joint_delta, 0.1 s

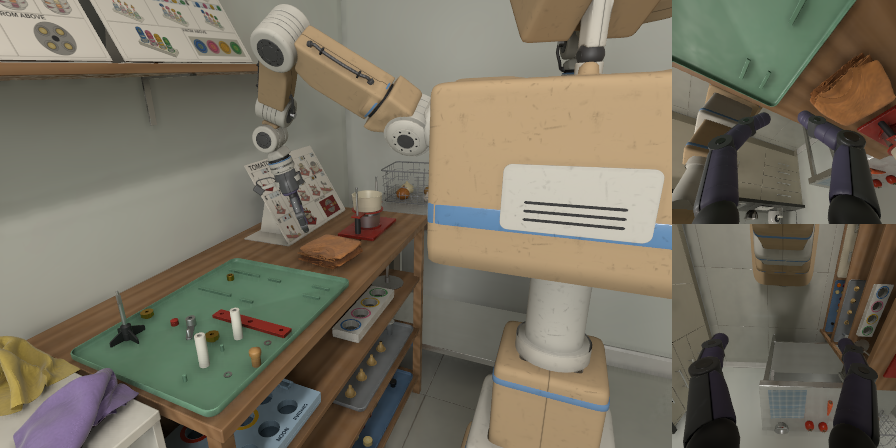R joints 141 -10 -100 90 -67 49 106, 283 14 329, 0 0 -100, 0 100 0, 126, tips 0 -74 146, 0 74 147. L joints 30 136 -81 112 -31 37 -61, 84 589 171, 16 -22 -96, 82 57 0, 32, tips 0 25 146, 0 -24 146. Torso joints 545. Base. Camera -770 26 518, 83 46 -33, 47 -88 -5

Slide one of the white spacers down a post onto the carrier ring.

Rt500500500i500500500 L520523387484534521393499t500500500i500500500
